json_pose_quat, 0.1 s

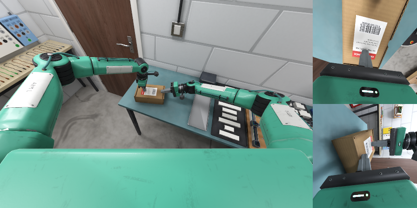R 634 -47 82, 12 94 -33, 3 33 94, 0. L 650 88 82, 0 -1 -100, -99 11 0, 0. Base. Head 0 56. Camera 125 0 672, 56 0 -83, 0 -100 0
{"right": {"position": [0.634, -0.047, 0.082], "rotation": [0.038, 0.047, 0.815, 0.576], "gripper": 0.000}, "left": {"position": [0.650, 0.088, 0.082], "rotation": [0.002, 0.667, -0.745, 0.003], "gripper": 0.000}, "base": [0.000, 0.000, 0.000], "head": [-0.001, 0.978]}

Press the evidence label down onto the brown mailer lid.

{"right": {"position": [0.634, -0.049, 0.077], "rotation": [0.036, 0.050, 0.818, 0.572]}, "left": {"position": [0.651, 0.090, 0.079], "rotation": [0.000, 0.669, -0.743, -0.003]}, "head": [-0.002, 0.979]}
